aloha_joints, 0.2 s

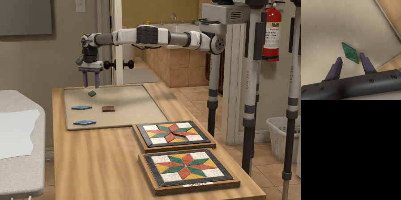R joints -11 101 102 83 78 80 -116, 748 -288 53, 0 1 -100, 72 -70 -1, 49. Torso joints 653. Base. Camera 1436 1832 655, -41 -86 -29, -90 43 0
[-0.192, 1.759, 1.779, 1.455, 1.355, 1.396, -2.020, 0.45, 0.653, 0.000, 0.000, 0.000]

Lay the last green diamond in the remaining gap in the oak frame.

[-0.195, 1.741, 1.792, 1.464, 1.373, 1.368, -2.028, 0.45, 0.653, 0.000, 0.000, 0.000]
